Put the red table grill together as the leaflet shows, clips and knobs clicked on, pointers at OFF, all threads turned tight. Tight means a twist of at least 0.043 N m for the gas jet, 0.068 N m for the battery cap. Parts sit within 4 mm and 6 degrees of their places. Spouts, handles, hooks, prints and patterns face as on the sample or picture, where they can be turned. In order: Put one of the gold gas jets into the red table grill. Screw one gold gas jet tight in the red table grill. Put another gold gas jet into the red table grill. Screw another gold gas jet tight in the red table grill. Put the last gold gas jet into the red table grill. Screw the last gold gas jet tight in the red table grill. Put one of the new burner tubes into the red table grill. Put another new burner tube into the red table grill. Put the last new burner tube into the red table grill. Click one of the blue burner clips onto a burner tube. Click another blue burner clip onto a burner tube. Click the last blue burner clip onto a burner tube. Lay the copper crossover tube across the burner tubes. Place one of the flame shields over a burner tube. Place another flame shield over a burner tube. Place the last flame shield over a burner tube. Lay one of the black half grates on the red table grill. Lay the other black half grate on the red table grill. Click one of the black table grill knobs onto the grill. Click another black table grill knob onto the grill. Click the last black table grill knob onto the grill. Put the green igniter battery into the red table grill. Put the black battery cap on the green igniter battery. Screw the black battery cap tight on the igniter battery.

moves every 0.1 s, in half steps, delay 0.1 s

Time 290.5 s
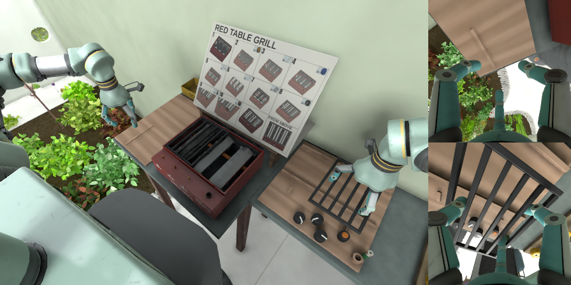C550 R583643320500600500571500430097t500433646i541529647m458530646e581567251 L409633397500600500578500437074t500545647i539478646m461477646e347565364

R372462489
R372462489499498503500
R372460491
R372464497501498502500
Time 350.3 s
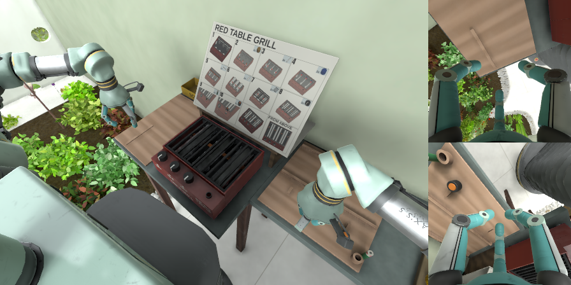C550 R557643299499600500406499533023t500480647i517510647m483510647e584580231 L409633397500600500578500437074t500545647i539478646m461477646e347565364

R627518440
R623516439
R607514447
R588512455499498498500
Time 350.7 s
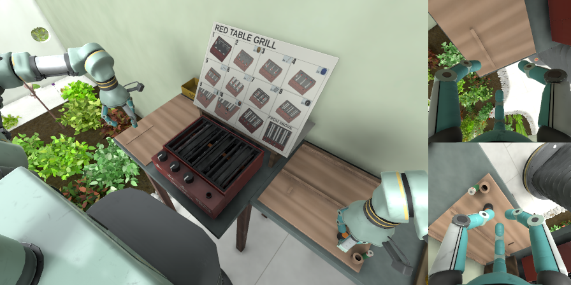C550 R579647288499600500406499533023t500480647i517510647m483510647e582580217 L409633397500600500578500437074t500545647i539478646m461477646e347565364

R560510471
R534506482
hold
hold
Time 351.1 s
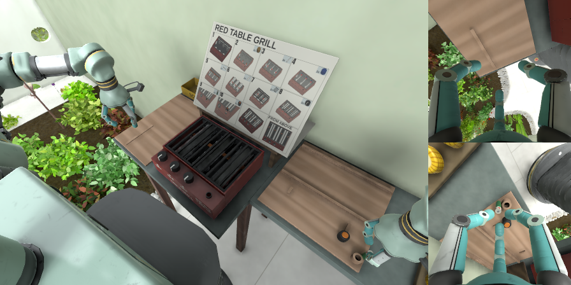C550 R590649283500600500405500532023t500480647i517510647m483510647e582580214 L409633397500600500578500437074t500545647i539478646m461477646e347565364

R499498498
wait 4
R496498501
hold
hold
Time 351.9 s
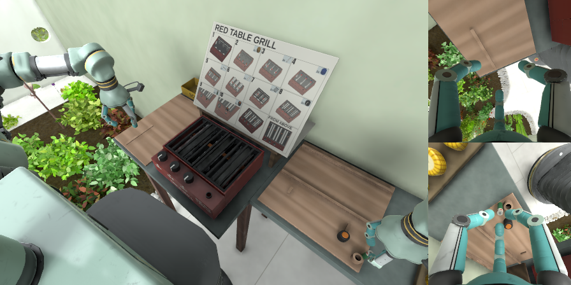C550 R590649283500600500405500532023t500480647i517510647m483510647e582581214 L409633397500600500578500437074t500545647i539478646m461477646e347565364

R497496499
hold
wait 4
R499504498
R499508498e502496506
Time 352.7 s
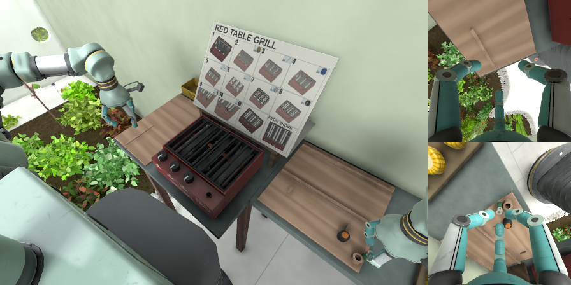C550 R590649284500600500405500532023t500480647i517510647m483510647e582581214 L409633397500600500578500437074t500545647i539478646m461477646e347565364

R499512498
R497512499
R497518499
R497524499
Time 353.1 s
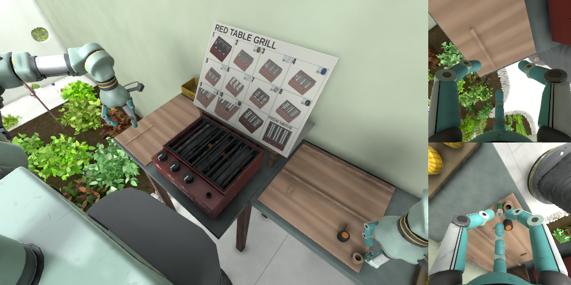C550 R590653284500600500405500532023t500480647i517510647m483510647e582580215 L409633397500600500578500437074t500545647i539478646m461477646e347565364

R499522498
R499518498
R499510498
R499508498
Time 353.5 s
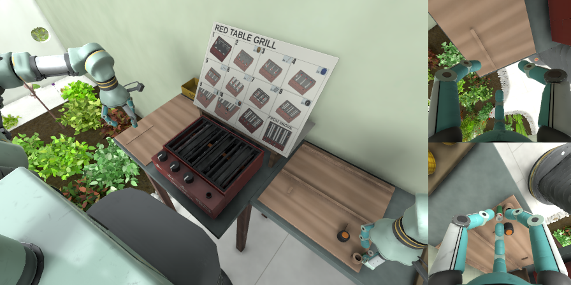C550 R590656284500600500405500532023t500480647i517510647m483510647e582582215 L409633397500600500578500437074t500545647i539478646m461477646e347565364

hold
hold
hold
Rt500505500i496498500m505497500
hold
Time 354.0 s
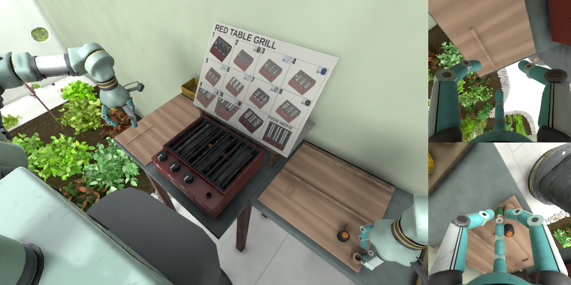C550 R590657284500600500405500532021t500481647i516509647m484509647e582582215 L409633397500600500578500437074t500545647i539478646m461477646e347565364

Rt500505500i496497500m505497500
Rt500505500i496497500m505497500
Rt500505500i496497500
Rt500502499i497498498m504498498
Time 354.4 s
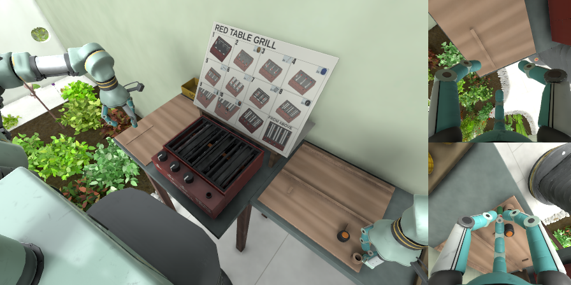C550 R590656284500600500405500532011t500487647i512507647m489506648e582582215 L409633397500600500578500437074t500545647i539478646m461477646e347565364

Rt500505496i492495495m509495494
Rt500509494i487493492m514492491
Rt500510494i487493492
hold
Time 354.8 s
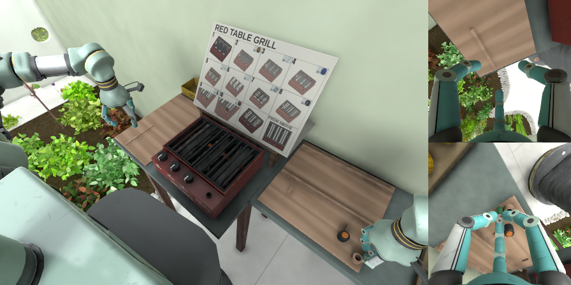C550 R590657284500600500405500532008t500488646i511506646m490506646e582582215 L409633397500600500578500437074t500545647i539478646m461477646e347565364

Rt500509496
hold
hold
R499494498
